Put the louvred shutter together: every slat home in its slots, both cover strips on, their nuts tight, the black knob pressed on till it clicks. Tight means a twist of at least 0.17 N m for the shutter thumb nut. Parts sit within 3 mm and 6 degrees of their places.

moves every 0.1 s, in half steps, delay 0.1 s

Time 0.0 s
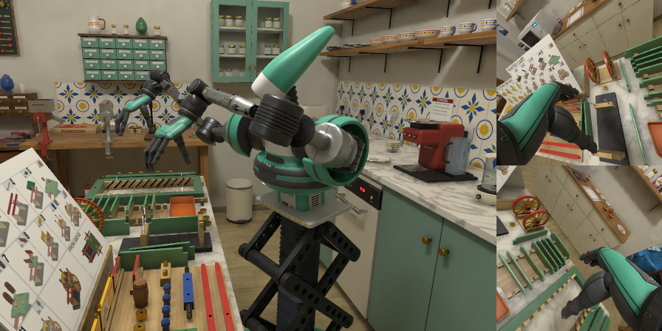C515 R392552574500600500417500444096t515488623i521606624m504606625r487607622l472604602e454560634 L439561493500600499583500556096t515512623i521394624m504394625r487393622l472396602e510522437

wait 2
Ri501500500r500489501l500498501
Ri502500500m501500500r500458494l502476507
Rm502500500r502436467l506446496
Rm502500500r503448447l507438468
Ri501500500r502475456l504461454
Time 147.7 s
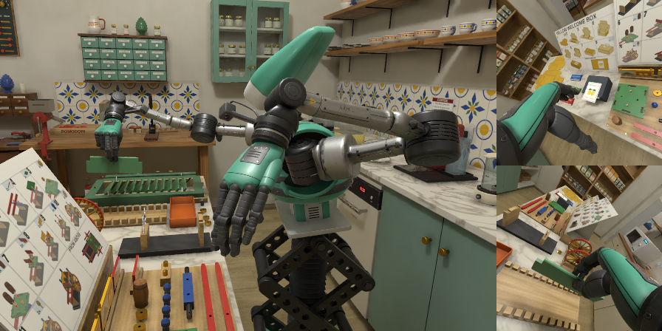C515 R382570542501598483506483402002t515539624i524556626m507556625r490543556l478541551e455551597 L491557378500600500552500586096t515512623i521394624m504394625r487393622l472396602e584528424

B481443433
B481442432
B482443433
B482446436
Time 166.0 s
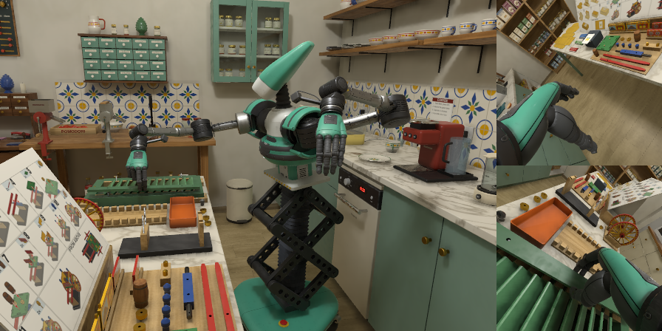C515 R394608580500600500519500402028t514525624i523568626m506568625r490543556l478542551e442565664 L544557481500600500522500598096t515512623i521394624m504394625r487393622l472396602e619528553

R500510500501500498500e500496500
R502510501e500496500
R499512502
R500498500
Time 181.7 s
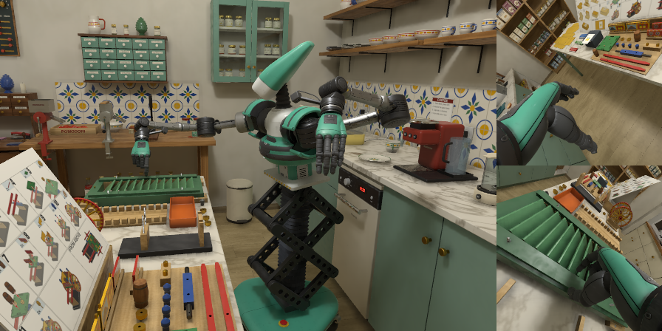C515 R383606630500600500519500402023t517522624i517574626m506545563r490543556l478542551e443567699 L544557481500600500522500598096t515512623i521394624m504394625r487393622l472396602e619528553

R500438500t498498500i498499500m500498507r500498506l501497504
R500454500m500499507r500499504l501499505
R500476500m500500505r500500502
Rr500500502l500500503
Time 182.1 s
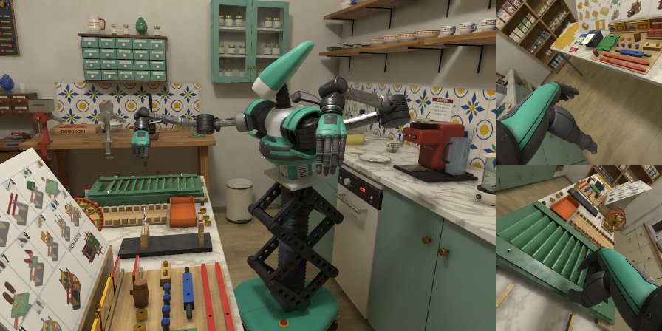C515 R383595630500600500519500402024t516520624i515574626m506543571r490540562l479539556e442563699 L544557481500600500522500598096t515512623i521394624m504394625r487393622l472396602e619528553

R500500500m500501502r500500502
Rr500500502l500500502
Rr500500502
Rt499497501i500505501m500500505r500500501
Rt499487502i502515502m499504522
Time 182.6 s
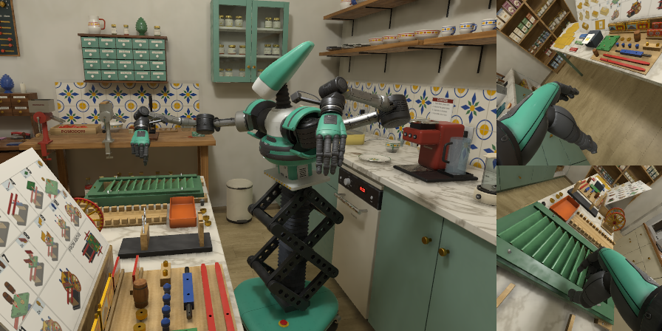C515 R383595630500600500519500402024t515520624i515574626m506544574r490540564l478539559e442562699 L544557481500600500522500598096t515512623i521394624m504394625r487393622l472396602e619528553

Rt500476501i505525500m498525543r500500501
Rt500473498i507525497m499554544
Rt501480497i507517497m499553528
Rm502539509
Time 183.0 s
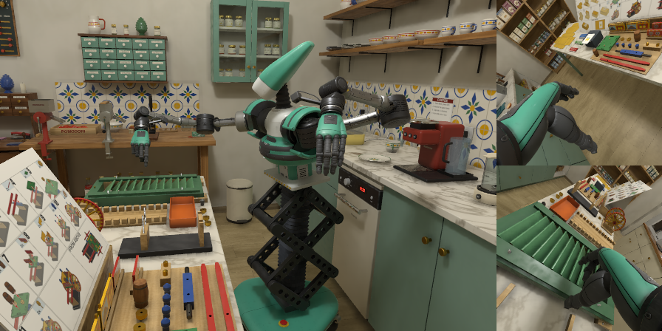C515 R383595630500600500519500402069t515498626i520597626m504566617r490540565l478540559e442562699 L544557481500600500522500598096t515512623i521394624m504394625r487393622l472396602e619528553

Rt500496499m502518500
hold
R504500498t500502501i500495501m501497500
R519502481500498500500t500508501i500489501m500489500
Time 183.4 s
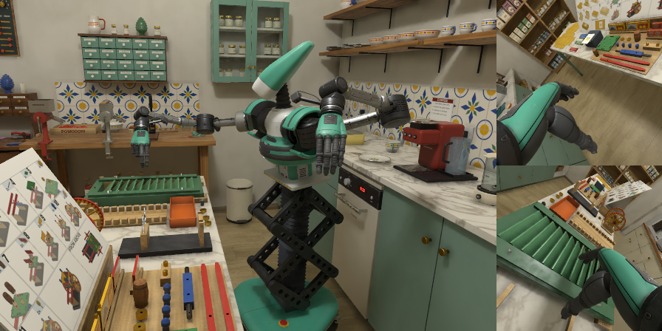C515 R383595630500600500519500402096t515488623i524606624m506606625r490540566l478540559e442562699 L544557481500600500522500598096t515512623i521394624m504394625r487393622l472396602e619528553

R538504460500496500500t500512501i500486500m500488500
R560506440500494500500t500514501i500488500m500488500e501508503
R574506428500492500500i500489500m500488500e502508501
R581508421500492500500i500487500m500488500
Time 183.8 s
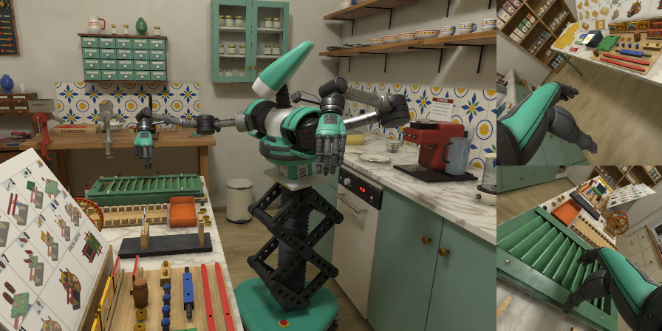C515 R390596623500600500522500402079t515498625i524591625m506593625r490540566l478540559e442564699 L544557481500600500522500598096t515512623i521394624m504394625r487393622l472396602e619528553

R583508417498492499500t500502498i500488500m500488500
R583510417498492499500t500507499i500488500m500488500
R582508416500490500500t500510500i500495500m500489500
R582508416500490500500t500512500i500495500m500495500e493506461
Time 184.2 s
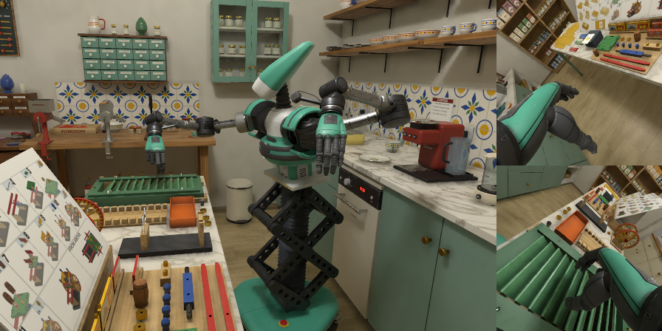C515 R406597606500600500527500404056t515506624i524576625m506578625r490540566l478540559e442566696 L544557481500600500522500598096t515512623i521394624m504394625r487393622l472396602e619528553

R583508417500492500500t500512500i500497500m500496500e494504459
R582508419498492499500t500502500i500499500m500499500e495504455
R582510419498492499500t500505499i500495499m500494499r500500499
R580514418500492500500t500501500i500499500m500499500r500500501
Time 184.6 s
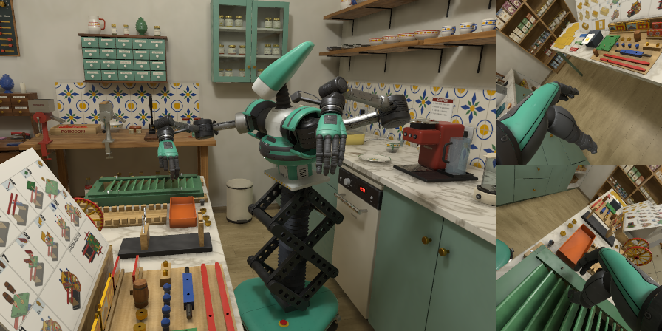C515 R423599590500600500533500406038t515519624i524571625m506571625r490540566l478540559e441567688 L544557481500600500522500598096t515512623i521394624m504394625r487393622l472396602e619528553

R582518419500492500500t500505500
R580522418500492500500t500506499i500498500m500499499r500501500
R579526420498492499500t501516497i499492499m500493498r500500497l501500498
R577528423497492501500t500502500i500499500m500499500r500500499l501499500e510508434
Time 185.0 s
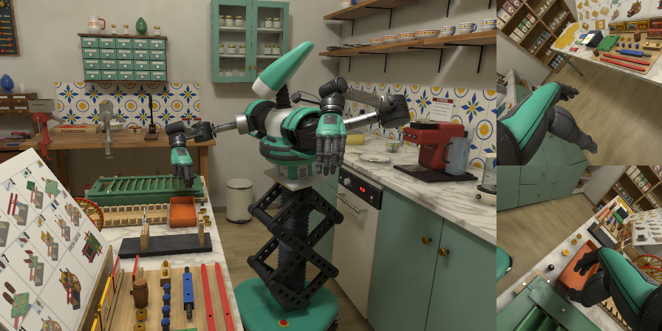C515 R439603573500600501538500408032t515522624i524570625m506569625r490540566l478540559e441570675 L544557481500600500522500598096t515512623i521394624m504394625r487393622l472396602e619528553

R572530429499492502500t499497501i500503500m500503501r500500501e512506437
R555532444r500500502e514508450
R536534464498498499500l500500501e513514468
R517524484
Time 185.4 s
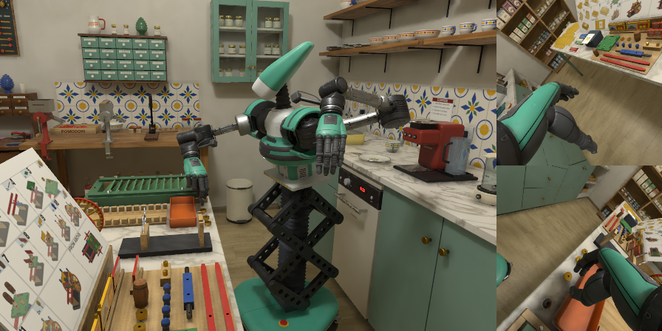C515 R453609559500600500543500410030t515525624i524569625m506569625r490540566l479539559e444571662 L544557481500600500522500598096t515512623i521394624m504394625r487393622l472396602e619528553

hold
hold
hold
hold
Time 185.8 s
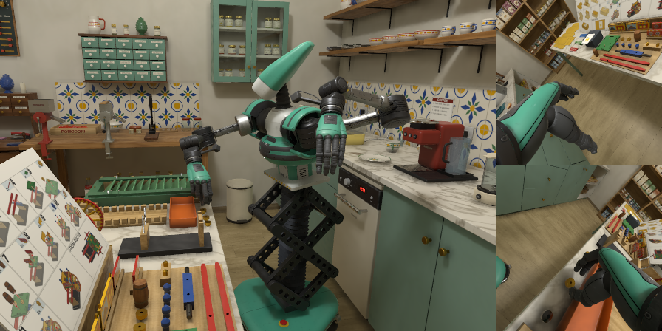C515 R455612557500600500543499410032t515524624i524570625m506570625r490540566l479539560e444573660 L544557481500600500522500598096t515512623i521394624m504394625r487393622l472396602e619528553

R498512499
R498526499
R498532499
R499528497
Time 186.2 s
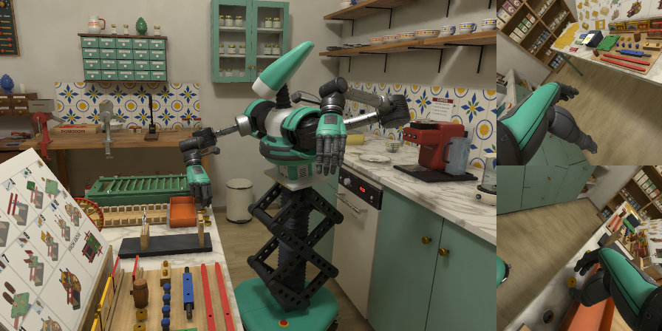C515 R455615556500600500543499410032t515524624i524570625m506570625r490540566l479539560e445574660 L544557481500600500522500598096t515512623i521394624m504394625r487393622l472396602e619528553

R499522497
R500518500t500503500i500499500m500498500
R500512500t500506500i500496500m500495500
hold
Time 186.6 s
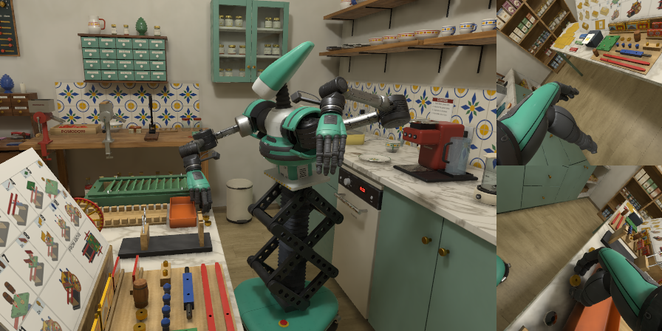C515 R455620556500600500543499410030t515525624i524570625m506569625r490540566l479539560e446576660 L544557481500600500522500598096t515512623i521394624m504394625r487393622l472396602e619528553

R500502500t500505500i500496500m500495500
Rt500504500i500496500m500495500
Rt500504500m500495500
Rt500499500i500496500m500501500
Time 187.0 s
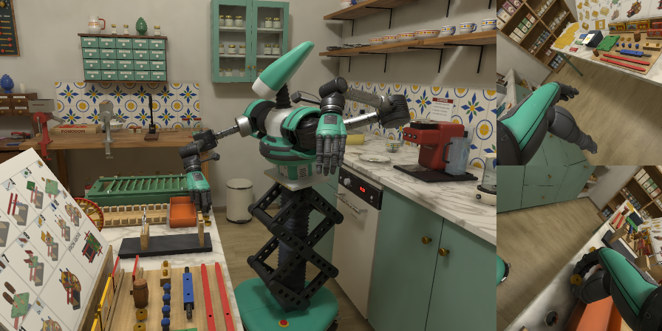C515 R455620556500600500543499410019t515530625i524564625m506564625r490540566l479539560e446576660 L544557481500600500522500598096t515512623i521394624m504394625r487393622l472396602e619528553

Ri500496501m500501500
R500496500t501507498i500499499m500496498r500500499l500500499
R499476502t501514497i499497499m500493498r500500497l500500497
R499452506502498501500t501510498i499499499m500495499l501500497
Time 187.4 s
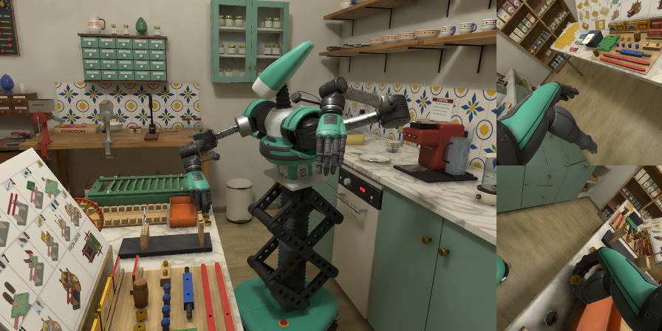C515 R455620556500600500543499410018t515530624i524563625m506563625r490540566l479539559e446576660 L544557481500600500522500598096t515512623i521394624m504394625r487393622l472396602e619528553

R489436526502496501500t501509498i499496499m500495499r500500497
R479436550500492500500t501510497i499494498m499493497r500500497l501501497
R466448575500490500500t501512496
R461462591500486500500t500514496i499493498m499492497r500500497e483486574
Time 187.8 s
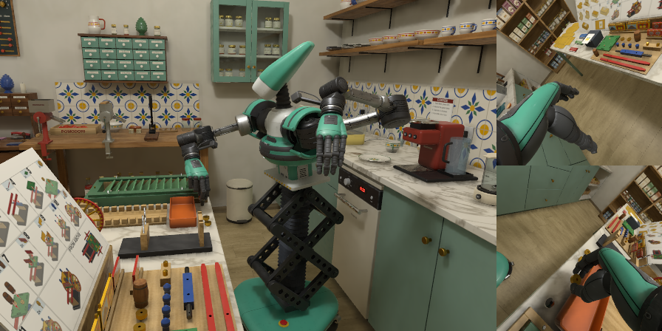C515 R452608563500600500546500411016t516532624i524563625m506563625r490540562l479539556e443572664 L544557481500600500522500598096t515512623i521394624m504394625r487393622l472396602e619528553

R457472598501486498500t500515495i499493498m500492497r500500497l500500498e489488580
R456476600501486498500t500516495l500500498e493492580
R457482601501484498500r500501497l500500498e500496577
R457490601500484500500l500501498e504498575
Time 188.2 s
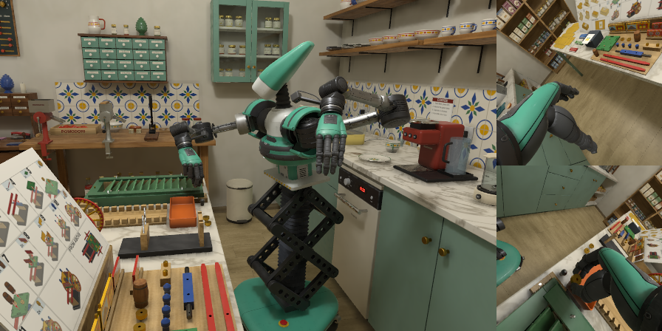C515 R443602582500600499554500416015t515533624i524563625m506562625r490540559l479540553e441570679 L544557481500600500522500598096t515512623i521394624m504394625r487393622l472396602e619528553

R456494600501484498500e507496572
R455498601501486498500
R455500601501486498500r499501499l500501499
R455502601502484501500
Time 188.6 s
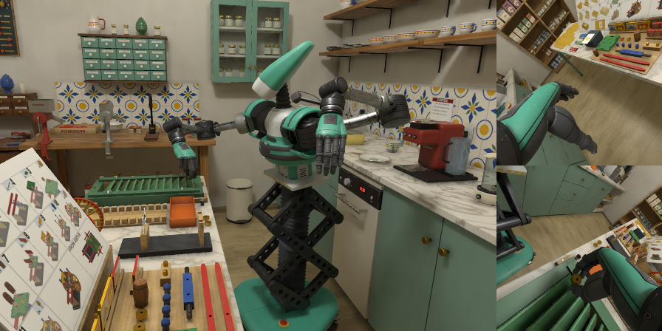C515 R435601602500600499563499422015t515533624i524563625m506562625r490541557l479541551e442570694 L544557481500600500522500598096t515512623i521394624m504394625r487393622l472396602e619528553

R457502601503484499500
R456502600501484498500r500502499
R457502598501486498500e516488550
R459502590500486500500e514486542
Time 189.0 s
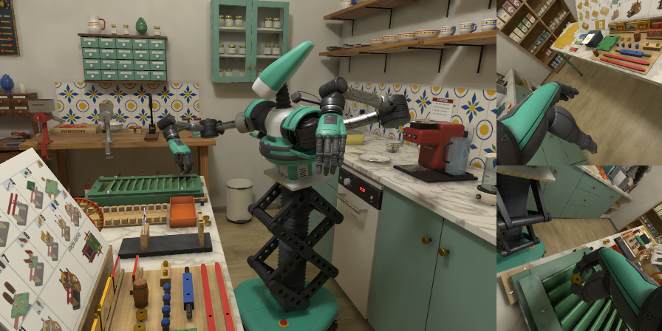C515 R426601622500600499571499429015t515533624i524563625m506562625r490543556l478542551e446569706 L544557481500600500522500598096t515512623i521394624m504394625r487393622l472396602e619528553

R467500574502490501500
R477500554503492499500
R488502528t500513496
R494500510500498500500t499510497i499495499m500494498
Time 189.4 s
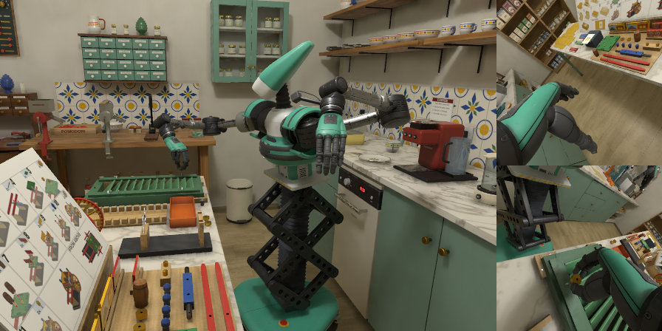C515 R420602635500600500575500434015t515533624i524563625m506562625r490543556l478542551e448567713 L544557481500600500522500598096t515512623i521394624m504394625r487393622l472396602e619528553

hold
hold
Ri499495498
R502502501
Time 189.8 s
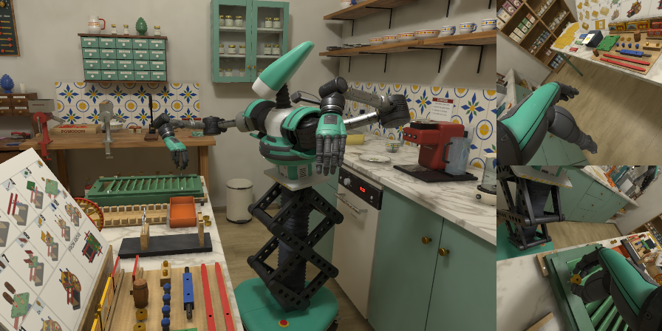C515 R420602636500600500575500434016t515532624i524563625m506563626r490543556l478542551e449567713 L544557481500600500522500598096t515512623i521394624m504394625r487393622l472396602e619528553

R503506502495500501500
R502510504492500502500
R502510504492500502500
R503512502
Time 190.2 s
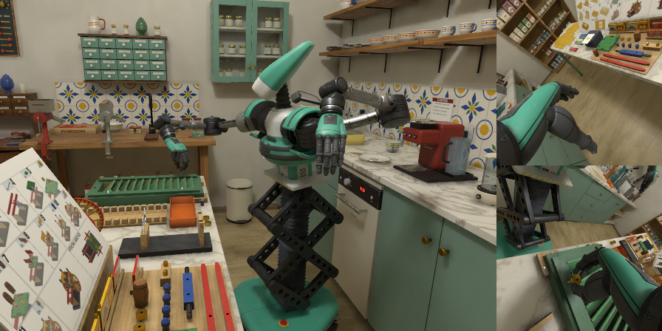C515 R420603636499600497575499434016t514532624i524563625m506563626r490543556l478542551e449568715 L544557481500600500522500598096t515512623i521394624m504394625r487393622l472396602e619528553

R502512501
R500512500
R498510499
R500510500
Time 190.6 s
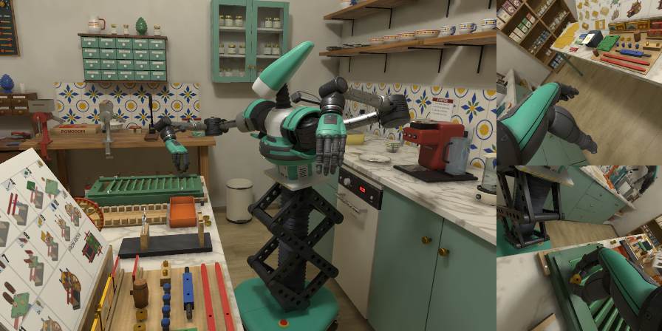C515 R420606636499600495576498435016t514532624i524563625m506563626r490543556l478542551e450569716 L544557481500600500522500598096t515512623i521394624m504394625r487393622l472396602e619528553

R500510500
R500512500
R500508500
R500500500t500511497m500493497
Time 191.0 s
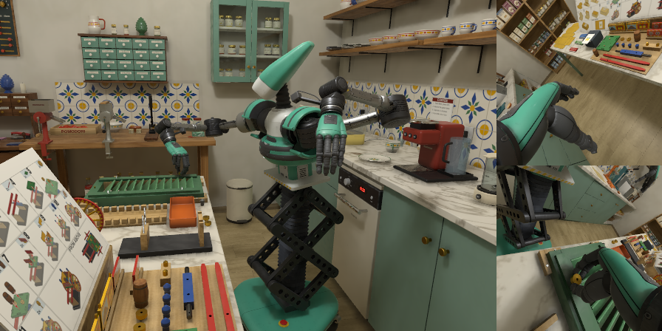C515 R420608637499600495576498435016t515532624i524563625m506562625r490543556l478542551e451569716 L544557481500600500522500598096t515512623i521394624m504394625r487393622l472396602e619528553

Rt501513496i499494498m500492496
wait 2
Rm500493497
hold
Rt500512497
R501500498500510500500t500510497i499495499m500494498
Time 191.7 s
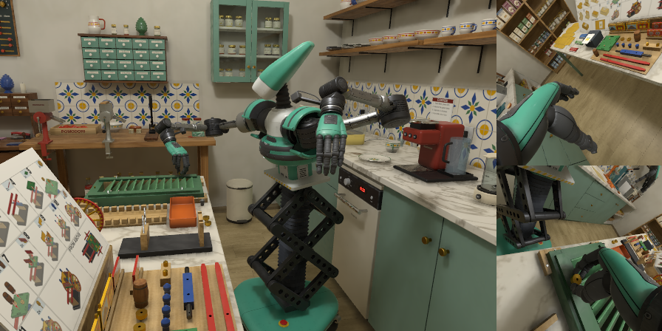C515 R420608636499600495576498435016t515532624i524563625m506562625r490543556l478542551e451569716 L544557481500600500522500598096t515512623i521394624m504394625r487393622l472396602e619528553

R501500498498526499500
R500500500498538499500
R500502500500540500500t501513496m499493497
R500502500500540500500t501511497m499494498
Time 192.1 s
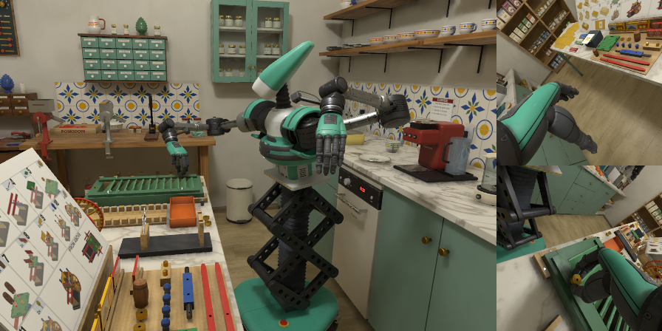C515 R420608637498600495562497422016t514532624i524563625m507562625r490543556l478542551e453569720 L544557481500600500522500598096t515512623i521394624m504394625r487393622l472396602e619528553

R501502498500542500500
R501502498500542500500t501512496i499494498m500493497
R501502498500540500500t502514496
R501500498502530497500t501507498i500497499m500497498
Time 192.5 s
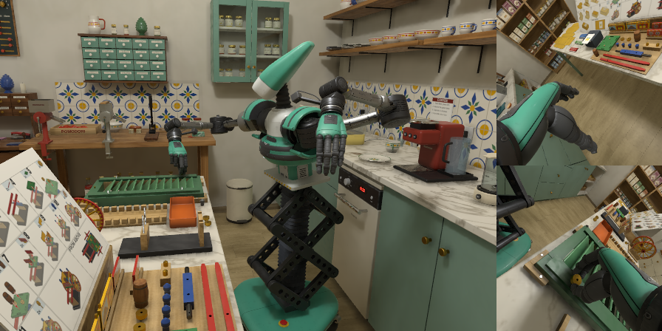C515 R420608636497600496538498408016t514531624i523562625m506562625r490543556l478542551e457568726 L544557481500600500522500598096t515512623i521394624m504394625r487393622l472396602e619528553

R499500497507516493500t500501500i500501500m500501500
R485500498507504493500t500499500i500502500m500501500
R463502499t500499500i500503500m500502500
R464502490500494500500t500498500i500502500m500503500
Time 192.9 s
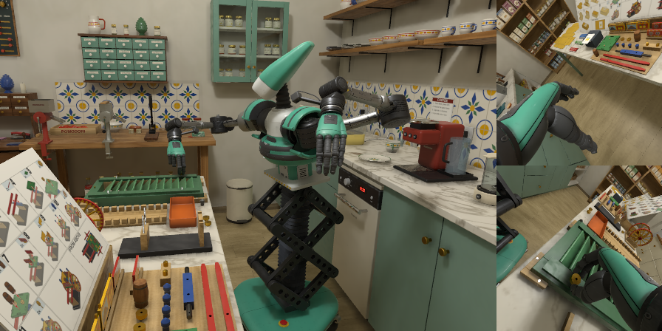C515 R419608636500600500528500404019t514530624i524565625m506563625r490543556l478542551e457567726 L544557481500600500522500598096t515512623i521394624m504394625r487393622l472396602e619528553

R487500471500484500500t500496500i499501500m500504500
R531500479500474500500r500499501l500499501e489500484
R569500509500472500500t501497500i500501500r500499502
R565498540499472502500r500498506l500499504
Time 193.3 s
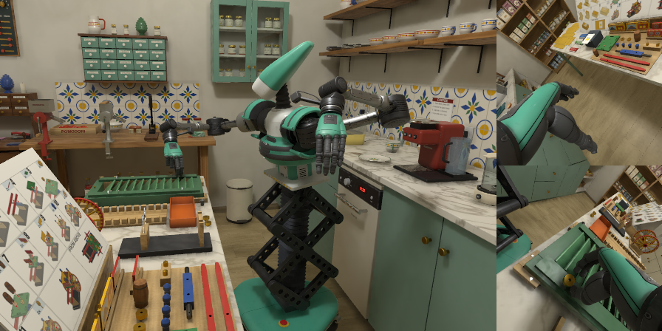C515 R419608633500600500540500408026t512526624i523567625m506567625r490543556l478541551e453569721 L544557481500600500522500598096t515512623i521394624m504394625r487393622l472396602e619528553

R529500548500472500500r500499504
R473498521500474500500t503503499r500500504l501499503
R432500477501474498500t501501500r500500503l500500502
R442500448501472498500r500500502
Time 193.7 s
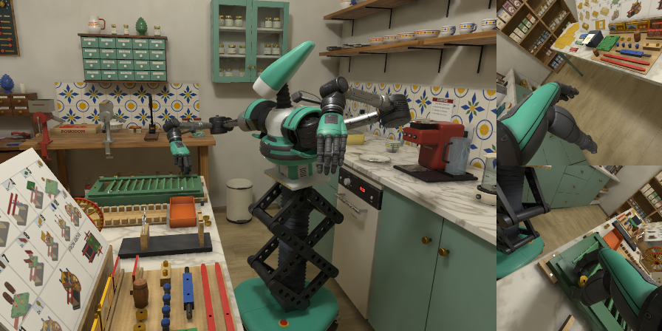C515 R422608639500600499556500417028t515526624i524567625m507570625r490542561l478540555e456568724 L545557481500600500522500598096t515512623i521394624m504394625r487393622l472396602e619528553

R482500449500472500500r500500502l500500502
R530500485500474500500r500499503
R563498536499474502500
R550498561499480502500l500500502e526486553
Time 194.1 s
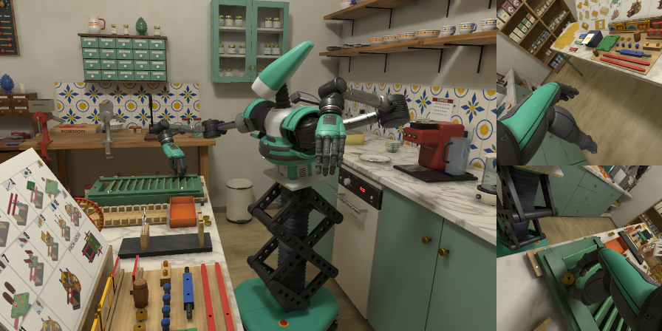C515 R420608632501600500571499429027t515525624i524568625m506567625r490541565l478540557e449571712 L544557480500600500522500598096t515512623i521394624m504394625r487393622l472396602e619528552

R512500554m500500501
R466500510
R440500461501500498500l501500501
R454500437
